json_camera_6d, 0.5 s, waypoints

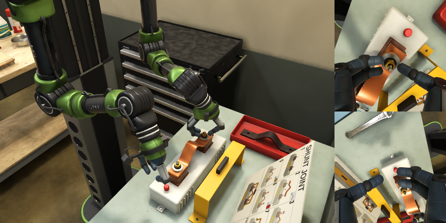R -35 187 771, 3 78 62, -56 -50 66, 23, tips 0 -21 130, 12 20 131, -12 20 131. L 139 88 1000, 2 79 62, 100 4 -9, 24, tips 0 21 129, 12 -20 131, -12 -20 131. Base. Camera 1683, -2 -78 -62
{"right": {"position": [-0.035, 0.187, 0.771], "rotation": [-0.826, 0.368, -0.427, -0.563, -0.500, 0.658], "gripper": 0.023, "thumb": [0.000, -0.021, 0.130], "index": [0.012, 0.020, 0.131], "middle": [-0.012, 0.020, 0.131]}, "left": {"position": [0.139, 0.088, 1.000], "rotation": [0.096, -0.617, 0.781, 0.995, 0.044, -0.088], "gripper": 0.024, "thumb": [0.000, 0.021, 0.129], "index": [0.012, -0.020, 0.131], "middle": [-0.012, -0.020, 0.131]}, "base": [0.000, 0.000, 0.000]}

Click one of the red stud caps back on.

{"right": {"position": [-0.035, 0.187, 0.771], "rotation": [-0.826, 0.368, -0.427, -0.563, -0.500, 0.658], "gripper": 0.024, "thumb": [0.000, -0.021, 0.130], "index": [0.012, 0.019, 0.131], "middle": [-0.012, 0.020, 0.130]}, "left": {"position": [0.139, 0.089, 0.999], "rotation": [-0.620, -0.472, 0.627, 0.784, -0.406, 0.470], "gripper": 0.025, "thumb": [0.000, 0.021, 0.129], "index": [0.012, -0.020, 0.131], "middle": [-0.012, -0.021, 0.131]}, "base": [0.000, 0.000, 0.000]}
